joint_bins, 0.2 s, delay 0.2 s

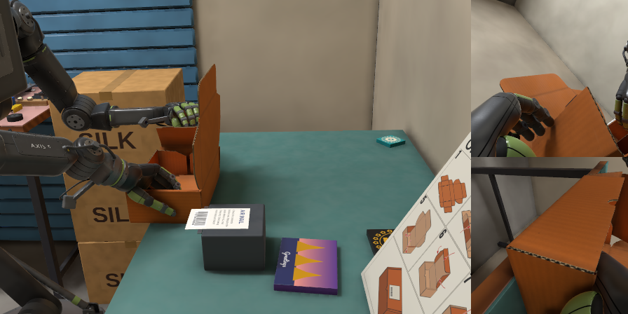R joints 67 51 -102 106 19 -23 -12, 515 -146 809, 75 -11 -65, 0 99 -16, 4, tips 12 34 124, 21 54 125, 3 53 125, -12 51 121, -27 53 109. L joints 16 19 -4 76 121 -67 -97, 511 123 885, 41 -80 -44, -13 42 -90, 63, tips 14 -7 125, 22 -87 125, 4 -84 125, -12 -85 122, -27 -87 110. Torso joints 417. Base. Camera 759 -1042 1297, -10 92 -38, 99 9 -5

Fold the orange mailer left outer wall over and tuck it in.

128 128 128 128 128 128 128 0 128 128 128 128 128 128 128 128 128 128 128 128 128 128 128 143 130 115 121 111 118 111 144 128 124 128 128 130 128 128 129 128 128 129 128 128 129 128 128 128 128 128
